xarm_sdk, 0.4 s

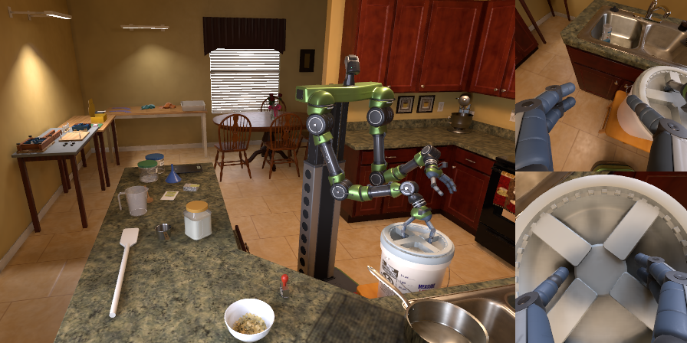R 636 -50 1013, 28 -42 -86, -82 -57 1, 96, tips 0 -56 145, 12 55 147, -12 59 146. L 562 231 1163, 77 0 -64, 0 -100 1, 74, tips 0 46 145, 12 -45 147, -12 -45 147. Base. Camera 1522 -1389 1859, -82 45 -35, 48 88 1
right.set_servo_cartesian([636.4, -50.2, 1012.6, 179.6, -30.2, -54.8])
right.set_gripper_position(650)
right.move_thumb(0.0, -56.3, 145.0)
right.move_index(11.5, 55.2, 146.6)
right.move_middle(-11.5, 59.2, 146.5)
left.set_servo_cartesian([562.2, 230.6, 1163.2, 179.5, -50.1, 0.5])
left.set_gripper_position(498)
left.move_thumb(0.0, 46.1, 145.4)
left.move_index(11.5, -44.8, 146.9)
left.move_middle(-11.5, -44.9, 147.1)
base.move(0.0, 0.0, 0.0)

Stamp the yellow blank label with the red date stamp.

right.set_servo_cartesian([636.3, -51.2, 1022.8, 179.6, -30.2, -54.9])
right.set_gripper_position(638)
right.move_thumb(0.0, -56.0, 145.0)
right.move_index(11.5, 55.8, 146.5)
right.move_middle(-11.5, 55.5, 146.5)
left.set_servo_cartesian([562.2, 230.3, 1163.3, 179.6, -50.2, 0.4])
left.set_gripper_position(509)
left.move_thumb(0.0, 47.3, 145.4)
left.move_index(11.5, -45.5, 146.8)
left.move_middle(-11.5, -45.8, 147.1)
base.move(0.1, 0.1, 0.0)
